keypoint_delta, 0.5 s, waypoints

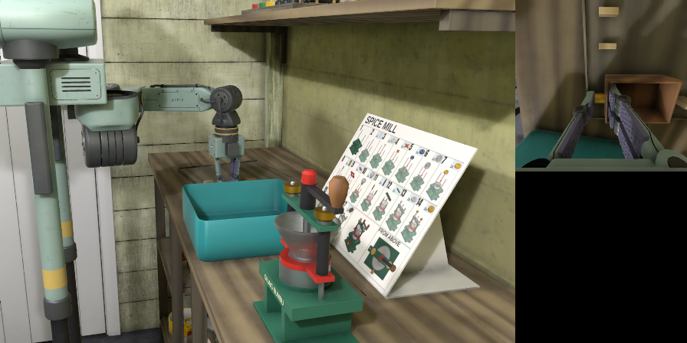R -80 410 1373, 0 100 0, 90 0 44, 20. Base. Camera 448, 0 25 97, 100 -1 0

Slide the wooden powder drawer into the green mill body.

R496443485509501504492501495 B500500500
